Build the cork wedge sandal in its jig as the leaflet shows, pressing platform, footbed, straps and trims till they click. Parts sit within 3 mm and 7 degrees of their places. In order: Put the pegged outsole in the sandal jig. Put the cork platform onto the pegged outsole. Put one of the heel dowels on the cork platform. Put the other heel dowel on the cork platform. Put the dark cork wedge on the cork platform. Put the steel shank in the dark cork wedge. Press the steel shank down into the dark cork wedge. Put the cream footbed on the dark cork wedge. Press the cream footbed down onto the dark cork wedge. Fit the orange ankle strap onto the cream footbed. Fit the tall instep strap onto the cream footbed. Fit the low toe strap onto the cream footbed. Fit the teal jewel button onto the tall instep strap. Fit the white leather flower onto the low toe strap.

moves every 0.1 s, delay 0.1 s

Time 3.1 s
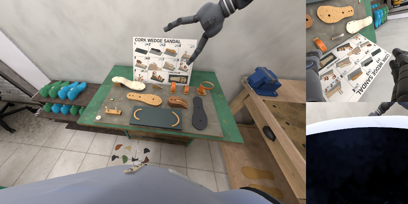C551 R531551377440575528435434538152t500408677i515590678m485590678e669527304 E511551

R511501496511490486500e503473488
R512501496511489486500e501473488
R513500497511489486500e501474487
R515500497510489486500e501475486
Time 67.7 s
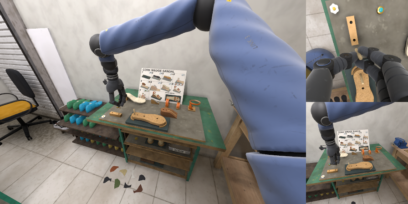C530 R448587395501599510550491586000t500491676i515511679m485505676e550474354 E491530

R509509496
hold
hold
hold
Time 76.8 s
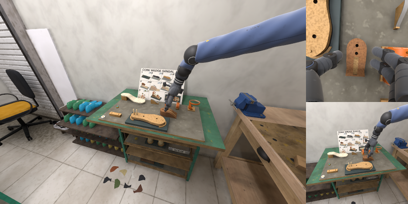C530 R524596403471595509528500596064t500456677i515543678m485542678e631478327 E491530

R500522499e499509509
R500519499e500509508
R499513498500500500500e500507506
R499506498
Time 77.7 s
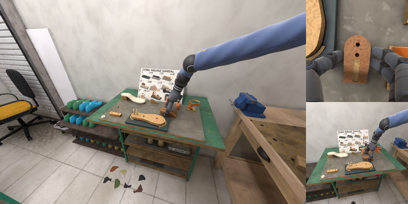C530 R524605403471595509528500596063t500457677i515542678m485542678e630481330 E491530

Rt500505500i500495500
Rt500505500i500495500m500495500
Rt500505500i500495500m500495500
Rt500501500i500499500m500495500
Rt500509498i500493499m500494499
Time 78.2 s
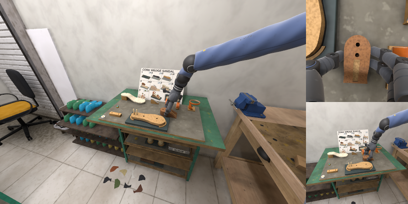C530 R524605403471595509528500596051t500462677i515536678m485536678e630481330 E491530

Rt500521494i500485496m500486496
Rt500531489i500476493m500478494
Rt500531489m500477493
Rt500531489i500475493m500476493
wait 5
R499498499
hold
hold
R499496499
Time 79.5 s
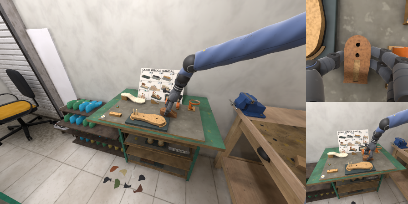C530 R524605403471595509528500596049t500464676i515536678m485535678e630481330 E491530

R499493499
R499489499
R500488498
R500487499
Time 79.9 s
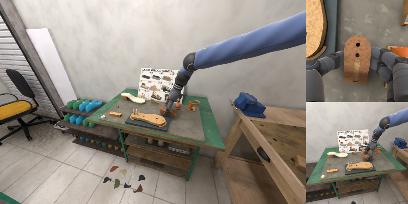C530 R524602403471595509528500596049t500464676i515536678m485535678e630479329 E491530

R499488499
R499490499
R499493499
R499496499
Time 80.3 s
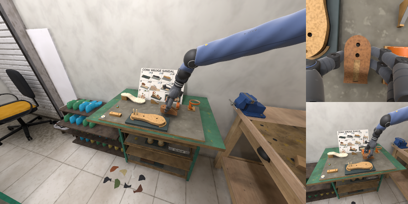C530 R525598403471595509528500596049t500464676i515536678m485535678e630478328 E491530

hold
hold
R497487498e503502499
R493475497e505503499
R483465494e503505502
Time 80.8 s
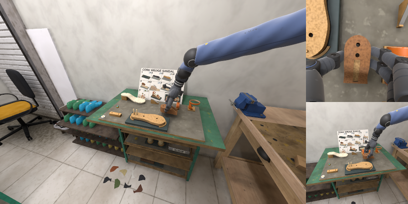C530 R524595403471595509528500596049t500464676i515536678m485535678e631478327 E491530

R472461490e492497504
R460463487
R450468484
R445478483
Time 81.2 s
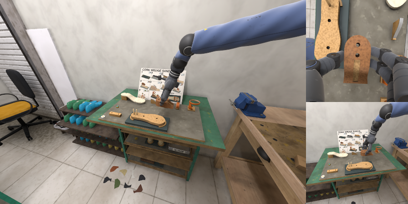C530 R510580399471595509528500596049t500464676i515536678m485535678e623473329 E491530

R444485483501500500500e463485512
R443491482e461487513
R445496481e462492515
R453505484e467498516
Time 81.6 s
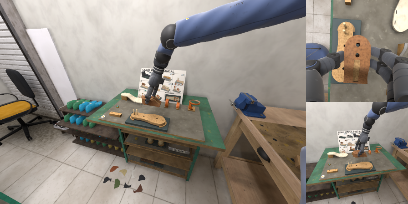C530 R487575392472596510528499596049t500464676i515536678m485535678e606467335 E491530

R464511488e474503515
R479515493
R491514497
R498509498
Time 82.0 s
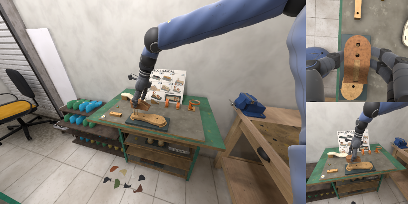C530 R474580388472596510528499596049t500464676i515536678m485535678e598468340 E491530

R500502498500501500500
hold
hold
R499501499
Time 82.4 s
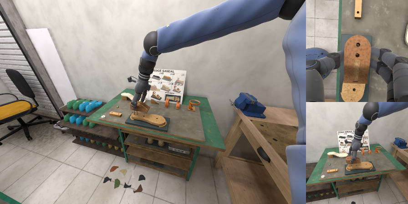C530 R474582388472595510529499596049t500464676i515536678m485535678e598468340 E491530

R499503499
R499503499
R499502499
R499502498
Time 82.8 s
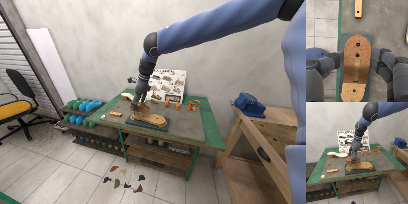C530 R474583388472595510529499596049t500464676i515536678m485535678e598469341 E491530

R499502498
R499503499
R499503499
hold
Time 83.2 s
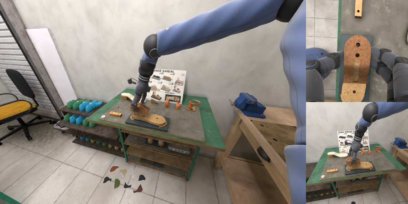C530 R474585388472595510529499596049t500464676i515536678m485535678e598470342 E491530

hold
hold
R500504499
R500509499
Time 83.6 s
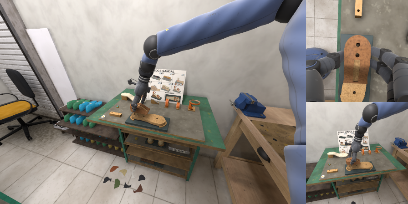C530 R474586388472595510529499596049t500464676i515536678m485535678e598470342 E491530

R500512499
R499512499
R499511499501500500500
R499510499
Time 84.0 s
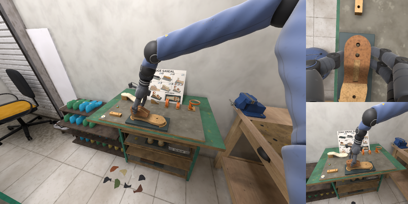C530 R474592388472595510529498596049t500464676i515536678m485535678e597473344 E491530

R500508498
R500506499
R499503499
R499501499
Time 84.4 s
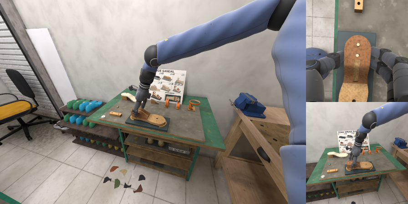C530 R474595388472595510529498596049t500464676i515536678m485535678e597475346 E491530

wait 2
Rt500518495i500480496m500480496
Rt500505502i500496502m500497502
Rt500478508i500519505m500522506
Rt500451503i500538504m500545503
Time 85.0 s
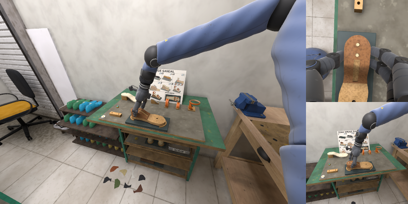C530 R474595388472595510529498596056t500460680i515539681m485539681e597475346 E491530

Rt500452499i500543500m500548499
Rt500467494i500533496m500532495
Rt500485495i500520495m500517495
Ri500513496
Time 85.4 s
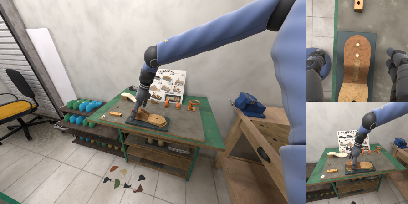C530 R474595388472595510529498596150t500411678i515583680m485586680e597475346 E491530

Rt500495498
R499496499t500507499i500493499m500493499
R499490499t500512500i500488500m500489500
R499485498i500489500m500489500e501493494
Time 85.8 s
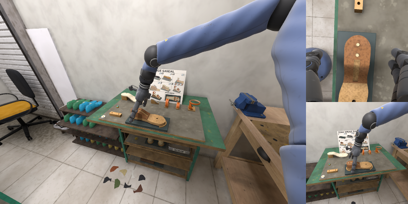C530 R474594388472595510529498596144t500415677i515581679m485582679e598474345 E491530

R499483498t500510499i500490499m500489499
R499481499t500507499i500489499m500489499
R500480500t500506500i500489500m500489500
R502480503504500500500t500506500i500488500m500488500
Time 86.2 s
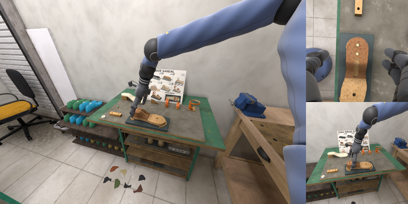C530 R474586388472595511529498596120t500426677i515568678m485569678e598470342 E491530

R504481508508501501500t500507500i500487500m500487500
R508483514514502501500t500508500i500488500m500488500
R512486520519503500500t500508500i500488500m500488500
R514491525522504498500t500509500i500488497m500488498e501488488
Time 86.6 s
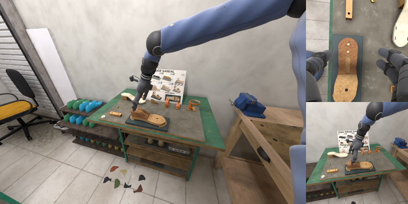C530 R478579395471591529532481593097t500434677i515554678m485554678e602467336 E491530

R515496529522504496500t500509500i500488493m500488494e493488492
R517500532519504495500t500510500i500488487m500488488
R518501534512503496500t500510500i500487485m500487484
R519504534506502497500t500510499i500489489m500489488
